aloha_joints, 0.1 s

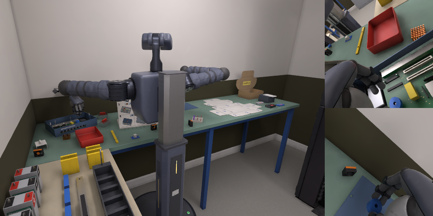R joints 48 101 -43 125 80 -58 33, 434 -413 181, 0 0 -100, 100 0 0, 18, tips 15 30 124, 23 64 125, 6 62 125, -10 43 56, -22 42 51. L joints 89 44 -97 54 113 -115 -147, 524 387 89, 0 0 -100, 94 34 0, 30, tips 16 -24 125, 24 -70 125, 6 -69 126, -10 -40 66, -21 -39 59. Torso joints 689. Base. Camera -876 536 547, 81 -51 -31, -53 -85 1
[1.545, 0.768, -1.693, 0.938, 1.970, -2.008, -2.572, 0.31, 0.016, -0.024, 0.125, 0.024, -0.070, 0.125, 0.006, -0.069, 0.126, -0.010, -0.040, 0.066, -0.021, -0.039, 0.059, 0.832, 1.758, -0.748, 2.182, 1.389, -1.010, 0.578, 0.19, 0.015, 0.030, 0.124, 0.023, 0.064, 0.125, 0.006, 0.062, 0.125, -0.010, 0.043, 0.056, -0.022, 0.042, 0.051, 0.689, 0.000, 0.000, 0.000]

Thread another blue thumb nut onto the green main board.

[1.545, 0.767, -1.693, 0.938, 1.970, -2.007, -2.571, 0.32, 0.016, -0.024, 0.124, 0.024, -0.070, 0.126, 0.006, -0.069, 0.126, -0.010, -0.041, 0.066, -0.021, -0.039, 0.059, 1.038, 1.645, -0.876, 2.196, 1.293, -1.167, 0.705, 0.04, 0.016, 0.043, 0.120, 0.022, 0.058, 0.123, 0.006, 0.056, 0.122, -0.010, 0.043, 0.055, -0.022, 0.042, 0.051, 0.690, 0.000, 0.000, 0.000]
